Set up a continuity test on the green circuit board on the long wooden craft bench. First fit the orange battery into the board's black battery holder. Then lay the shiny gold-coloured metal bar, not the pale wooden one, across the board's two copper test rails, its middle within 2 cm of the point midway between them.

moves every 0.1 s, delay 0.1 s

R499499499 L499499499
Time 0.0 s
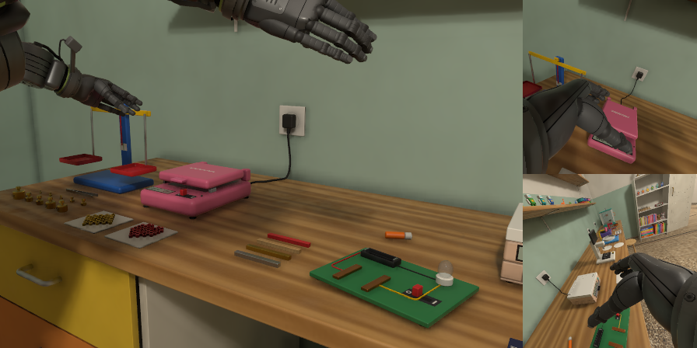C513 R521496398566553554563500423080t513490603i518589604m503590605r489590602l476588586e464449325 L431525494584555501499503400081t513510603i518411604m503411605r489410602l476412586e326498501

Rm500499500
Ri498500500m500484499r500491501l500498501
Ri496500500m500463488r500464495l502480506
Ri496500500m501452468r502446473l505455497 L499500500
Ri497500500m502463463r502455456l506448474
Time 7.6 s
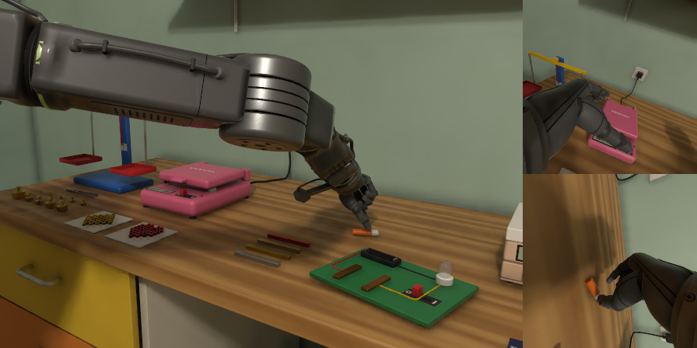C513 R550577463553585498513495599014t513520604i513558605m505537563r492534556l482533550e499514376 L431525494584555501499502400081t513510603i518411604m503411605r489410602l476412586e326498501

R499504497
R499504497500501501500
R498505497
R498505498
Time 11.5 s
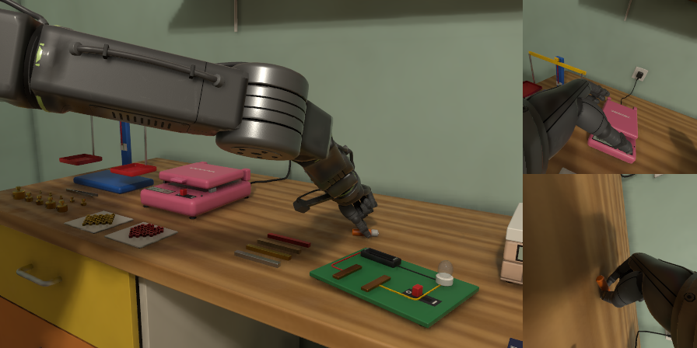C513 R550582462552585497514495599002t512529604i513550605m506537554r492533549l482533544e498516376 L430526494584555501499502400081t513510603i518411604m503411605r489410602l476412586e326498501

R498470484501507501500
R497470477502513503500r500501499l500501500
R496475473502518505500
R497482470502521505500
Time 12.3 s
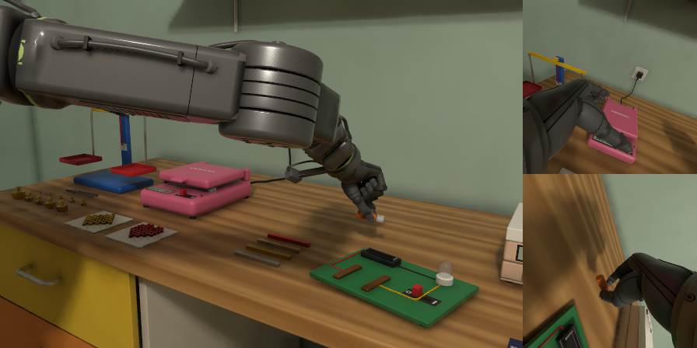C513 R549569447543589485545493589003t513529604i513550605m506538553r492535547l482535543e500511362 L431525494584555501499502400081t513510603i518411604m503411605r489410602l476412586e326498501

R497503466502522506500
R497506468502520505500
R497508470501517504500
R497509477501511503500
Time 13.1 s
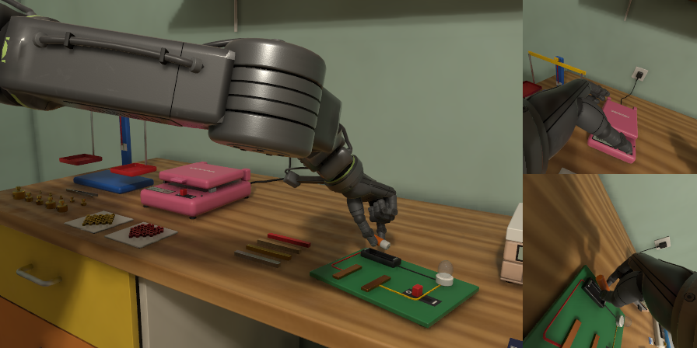C513 R547573428527593476574495567003t513529604i513550605m506538553r491536547l482535543e499511353 L431525494584555501499503400081t513510603i518411604m503410605r489410602l476412586e326498501

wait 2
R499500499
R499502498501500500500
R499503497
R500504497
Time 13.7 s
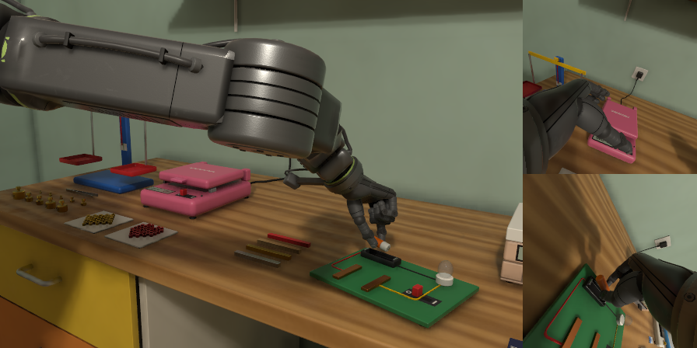C513 R547573428527593476575495566003t513529604i513550605m506538553r491536547l482535543e499511352 L431525494584555501499503400081t513510603i518411604m503411605r489410602l476412586e326498501

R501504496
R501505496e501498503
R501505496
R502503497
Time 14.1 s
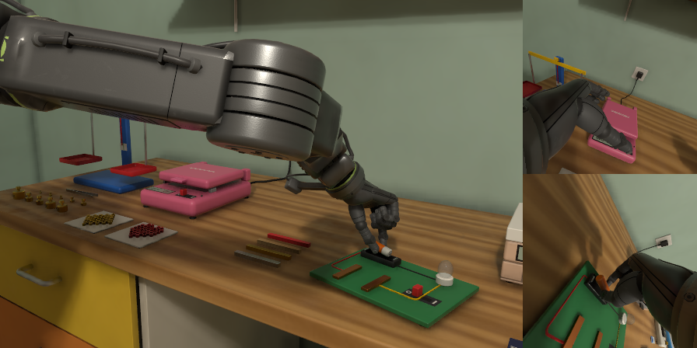C513 R547575427527593477575495566003t513529604i513550605m506538553r491536547l482535543e499511352 L431525494584555501499503400081t513510603i518411604m503411605r489410602l476412586e326498501

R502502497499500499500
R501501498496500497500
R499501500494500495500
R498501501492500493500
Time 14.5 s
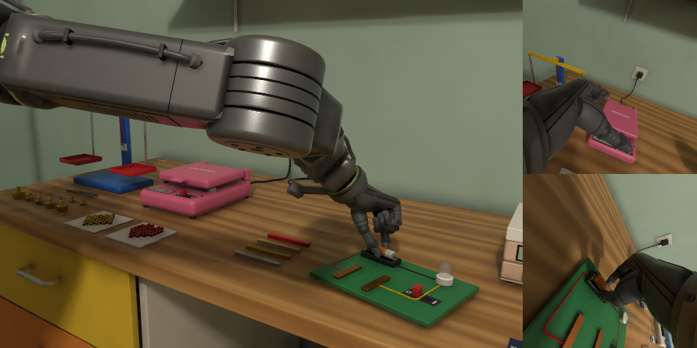C513 R548576426528593475574495567002t513529604i513550605m506538553r491536547l482535543e499511352 L431525494584555501499503400081t513510603i518411604m503411605r489410602l476412586e326498501

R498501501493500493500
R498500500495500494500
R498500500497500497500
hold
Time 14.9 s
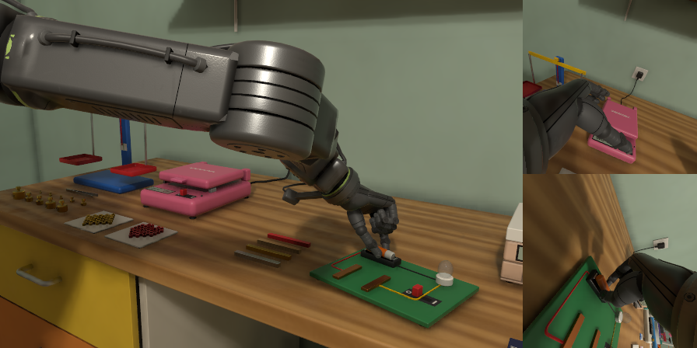C513 R548577426535588468574495567002t513529604i513550605m506538553r491536547l482535543e499512355 L431526494584555501499502400081t513510603i518411604m503411605r489410602l476412586e326498501

hold
Rt501512496i502488495
Rt500505499i501495499
Rt500499500i500501500
Rt500499500
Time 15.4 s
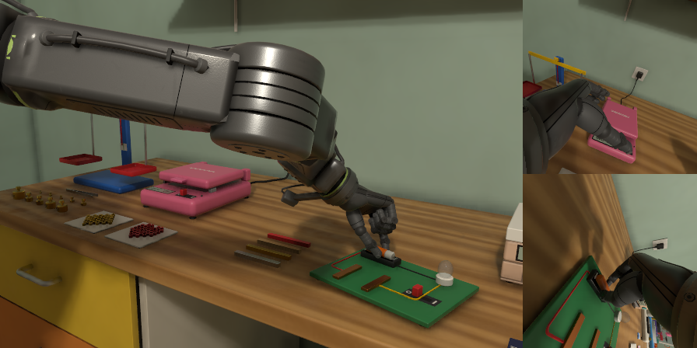C513 R548577426536587467574495567003t513528604i513550605m506538553r491536547l482535543e499512356 L431525494584555501499503400081t513510603i518411604m503411605r489410602l476412586e326498501

Rt501499500i500502500
Rt501498500i500502500
Rt500497500i499504500
Ri500505500
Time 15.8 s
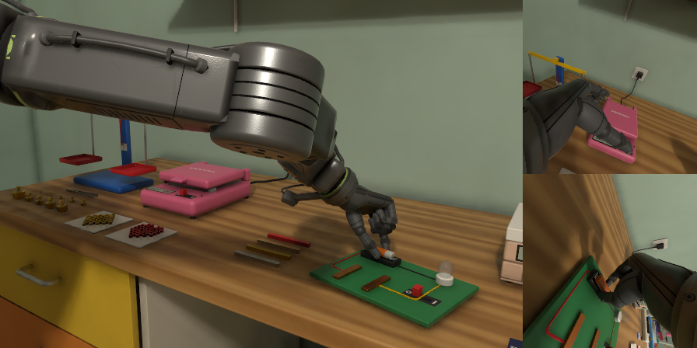C513 R548577426536587467574495567006t513526604i513552605m506538553r491536547l482535543e499512355 L431525494584555501499502400081t513510603i518411604m503411605r489410602l476412586e326498501

Rm500500501r500499501l500500501
Ri500501500m500501503l500500502
Rt500499500m500498506r500500504l500499503
R499495500m500498506r500499503l501498505
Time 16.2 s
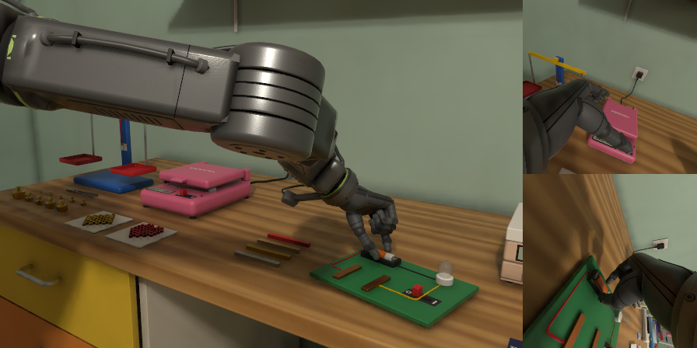C513 R548577426536587467574495567011t513524604i513556605m506538554r491535548l481535544e499512356 L431525494584555501499502400081t513510603i518411604m503410605r489410602l476412586e326498501

R498491500m500499505r500499506
R498486501l500500502
R497482501m500500502r500500504l500500501
R497482502m500500502l500500501
